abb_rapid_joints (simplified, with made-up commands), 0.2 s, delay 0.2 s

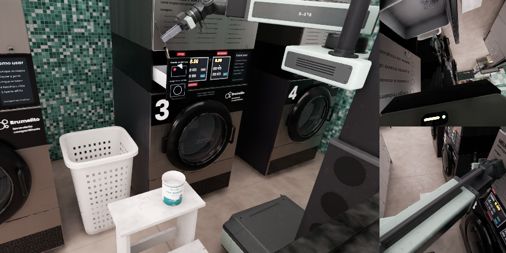R joints -30 72 45 -59 -67, 599 498 1168, 14 79 -60, -99 14 -5, 7. Torso joints 823. Camera -522 1054 1331, 75 -50 -43, -52 -85 8
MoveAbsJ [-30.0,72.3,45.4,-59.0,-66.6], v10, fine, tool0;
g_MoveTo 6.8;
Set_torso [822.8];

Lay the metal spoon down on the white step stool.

MoveAbsJ [-31.9,85.5,39.3,-60.0,-63.3], v300, fine, tool0;
g_MoveTo 0.4;
